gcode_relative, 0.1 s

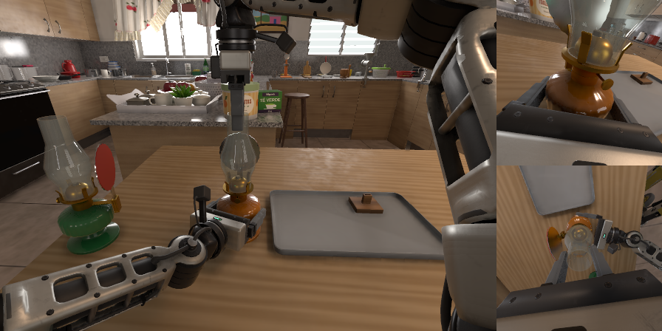R 473 -314 1067, 0 0 -100, -78 63 0, 42. L 479 -320 855, 47 -87 -17, -88 -47 -1, 99. Base. Head -38 25. Camera 112 -56 1177, 71 -56 -42, -62 -79 0

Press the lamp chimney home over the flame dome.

T1 G91 G1 X-0.8 Y-0.4 Z-2.2 A0.0 B0.0 C0.0 S28.0
T2 G91 G1 X0.0 Y0.0 Z0.0 A0.0 B0.0 C0.0 S90.0
